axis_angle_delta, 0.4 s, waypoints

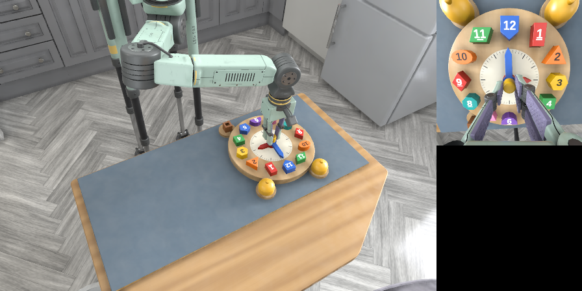R 662 156 78, 0 0 -100, -8 -100 0, 22. Base. Camera 1205 -324 838, -58 31 -75, 47 88 0

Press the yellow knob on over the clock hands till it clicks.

position: 0.0 0.0 0.0; rotation: 0.84 0.53 0.14 0.2; gripper: 6.0
base: 0.0 0.0 0.0
